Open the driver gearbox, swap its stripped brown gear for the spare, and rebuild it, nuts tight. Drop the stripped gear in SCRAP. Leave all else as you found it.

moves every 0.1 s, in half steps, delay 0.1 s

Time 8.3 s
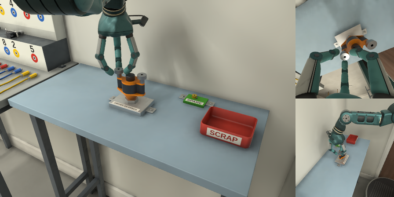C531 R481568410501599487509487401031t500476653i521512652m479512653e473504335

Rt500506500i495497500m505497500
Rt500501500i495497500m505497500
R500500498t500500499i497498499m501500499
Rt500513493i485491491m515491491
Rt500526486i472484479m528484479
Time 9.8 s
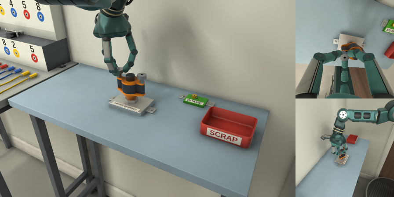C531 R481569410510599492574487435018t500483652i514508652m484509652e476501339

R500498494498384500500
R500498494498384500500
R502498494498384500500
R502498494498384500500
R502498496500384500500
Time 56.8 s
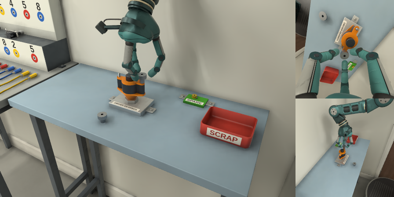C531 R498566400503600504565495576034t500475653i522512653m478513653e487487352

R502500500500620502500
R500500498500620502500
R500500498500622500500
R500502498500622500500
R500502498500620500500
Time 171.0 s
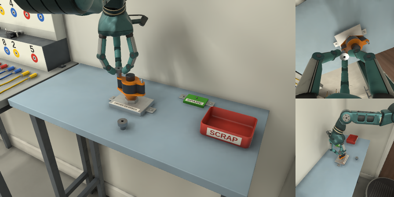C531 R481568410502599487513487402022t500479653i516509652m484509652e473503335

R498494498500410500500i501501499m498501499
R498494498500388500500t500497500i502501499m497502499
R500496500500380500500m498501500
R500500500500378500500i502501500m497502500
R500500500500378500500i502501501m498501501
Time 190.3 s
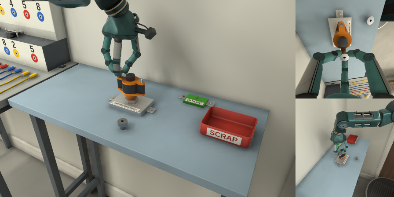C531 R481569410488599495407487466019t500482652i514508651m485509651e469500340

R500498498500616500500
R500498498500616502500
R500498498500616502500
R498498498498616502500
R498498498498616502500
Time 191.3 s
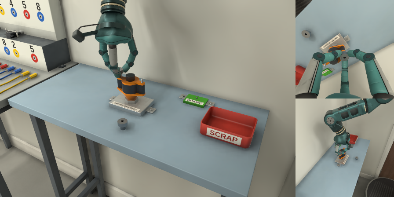C531 R481569410503599513517487598018t500482652i514508651m484509652e475479361

R498498500500616502500
R498498500500616502500
R498498500500616500500i477486485m523485484
R500498500502616500500i477486485m523485484
R500498500502618500500i477486485m523485484
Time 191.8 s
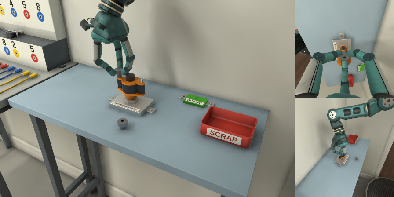C531 R481569410512599503593487535019t500482652i515508651m485509652e479488353

R500498500502618500500i477486485m523485484
R500498502502618498500i477486484m523485484
R502498504502618498500i475484483m521486485
R504500504502616498500i474484483m521486486
R506500502502610498500t500518490i474483482m521487486
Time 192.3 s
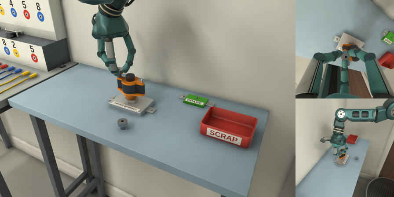C531 R481569410509599490577487437019t500484651i517510653m486508651e477499341

R504500498502602498500i474484482m524485484
R502500498502586498500
R504500500502568498500i475484483m523486484
R506500500502540498500i474484482m521487485
R506500498
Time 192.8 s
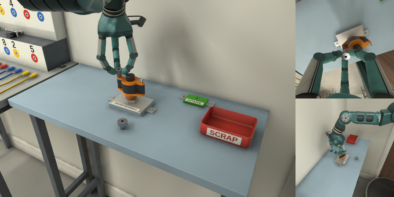C531 R481569410500599487513487402018t500484651i518510652m486508651e474503336

R506500498500506498500
hold
hold
Rt500514493i479487487m517491490
R504500496500500498500t500505498i492495497m506497497
Rt500499500i501500500m499500500
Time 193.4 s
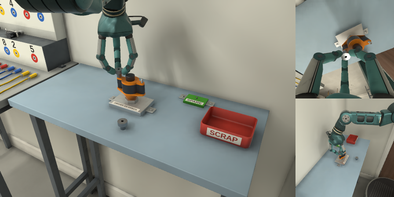C531 R481569410500599487510487401019t500483651i518510653m486508651e473503335

Rt500499500
Rt500499500i502501500m499501500
R504498496t500499500i502501500m499501500
R504486492t500495500i505503500m495503500
R504474486t500493500i506503500m494503500
R504474480500488500500t500494500i504502500
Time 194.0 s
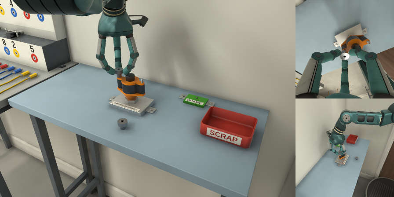C531 R481568410501599487509487401027t500478653i520512653m483510652e473504334

R504482478500470504500i501501500m497502501
R502490488500442508500t500499500
R502494500502420510500t500501500
R504496506502410510500
R504498506502406510500
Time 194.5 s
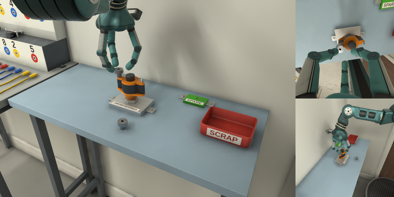C531 R482563406501599488546489412038t500472652i524514653m477513653e476504333

R504496506502406510500
R502496506502406510500
R502498506502406510500
R502498506502406510500
R502498506506408508500
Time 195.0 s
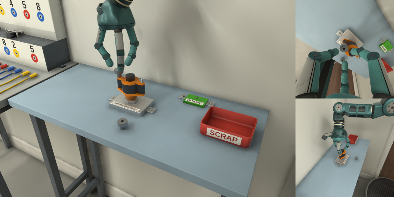C531 R483563407501600491597496477037t500473652i524514653m477513653e482494346

R502498504510406506500
R502498502512406502500
R502496502512406500500
R502498502510406498500
R502498502510406496500
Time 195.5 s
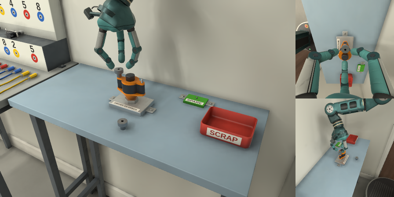C531 R483562408502600500582499557037t500473652i524514653m477513653e483481358

R502498506510406494500
R502500506510406494500
R502498504504406494500
R502498496496406494500
R504498490488406494500
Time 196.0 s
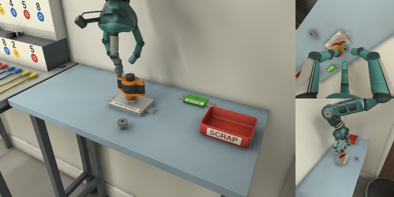C531 R484562410501600509511490599037t500473652i524514653m477513653e477479361

R506500484486408496500
R508502476488418498500
R508506466492430500500
R506510452496440500500
R503524428498450500500
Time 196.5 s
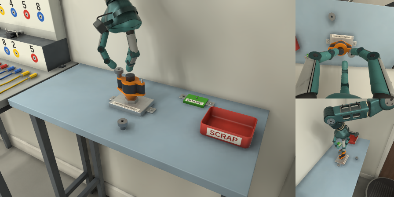C531 R486562405500600500439500579037t500473652i524514653m477513653e471487355

R501536408500458500500
R497550404502466500500
R493564412502474500500
R491564432500484500500
R494550458
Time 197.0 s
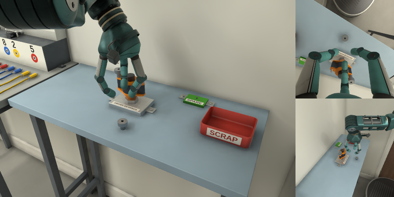C531 R486573383500600500415500552037t500473652i524514653m477513653e468508327

R496530482
R498512494500500500500
R500502500
hold
Rt500501500i499499500
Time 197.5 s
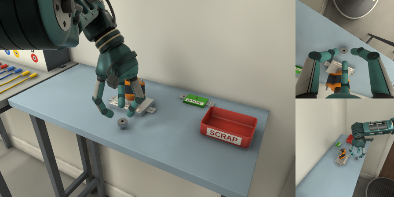C531 R485580377500600500413500549037t500473652i524514653m477513653e468510321

R502516500
R502538502
R502546502
R502540502
R500526498
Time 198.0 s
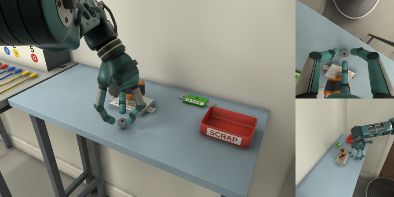C531 R485586378500600500413500550036t500474652i523513653m477513653e468509324

R500510498
hold
hold
hold
Rt500501500i499499500m501499500
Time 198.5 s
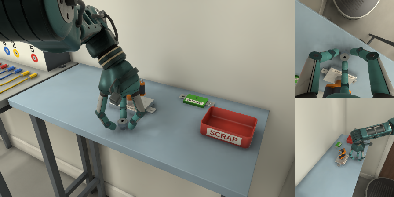C531 R485590377500600500413500550036t500474652i522513653m477513653e468509325

Rt500505500i495497500m505497500
hold
Rt500505500i495497500m505497500
Rt500505500i495497500m505497500
Rt500505500i495497500m505497500
Rt500501499i498499499m502499499
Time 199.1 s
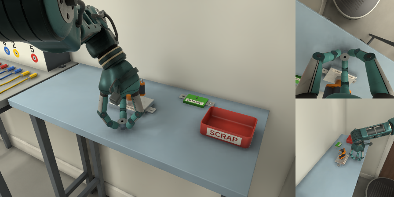C531 R485590377500600500413500550023t500480653i517510653m483510653e468509325

Rt500507497i491495495m509495495
Rt500513494i483490490m517490490
Rt500516492i479488487m521488487
Rt500512494i483490490m516491491
R500490500t500510495i485491492m513492493
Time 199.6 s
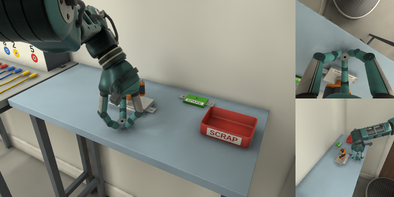C531 R485590377500600500413500550019t500482652i516509652m485509652e468509325

R500476500
R500456502500486500500
R500436500500468500500
R502424502500440500500
R504424504500418500500t500511495i484490491m515492492
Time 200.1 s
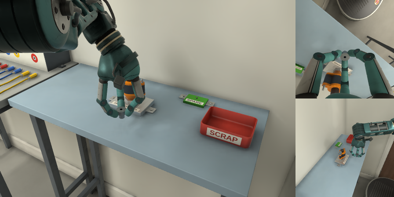C531 R485579378500600500407500536019t500482652i516509652m485509652e468510320

R510428516502404500500t500513494i482489489m517490490
R518436530502400500500t500515493i480488488m519489489
R526454546500400498500
R533472558500400498500
R537488566500404500500
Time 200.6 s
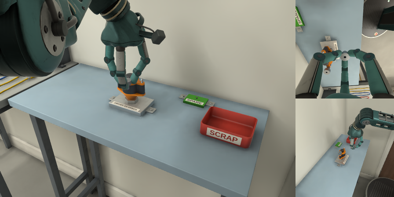C531 R489563385500600500413500452019t500482652i516509652m485509652e468513311

R539498568502412500500
R533502558502436500500
R524502544502464500500
R514502526
Rt500511494i483490490m515492491
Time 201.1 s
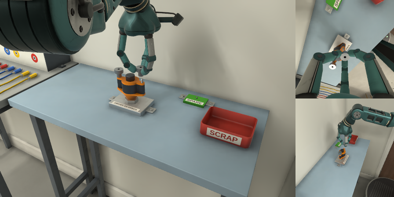C531 R497563400500600500453500412019t500483652i516509652m485509652e474510320

R500500500500500500500t500510495i485491491m513493493
Rm513493493
Ri485491492
R500506498m514493493
R500514498
